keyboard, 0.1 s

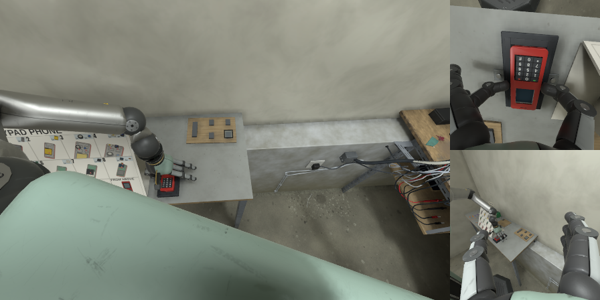R 387 199 167, -71 15 68, 69 -2 72, 126, tips 0 -75 145, 23 74 147, 0 74 147, -23 74 147. L -219 726 303, 4 100 0, -100 4 -6, 50, tips 0 35 130, 23 -101 130, 0 -32 132, -23 -100 131. Base. Head 19 60. Camera 752, 0 87 50, 100 0 0

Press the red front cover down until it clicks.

L> r1 x1
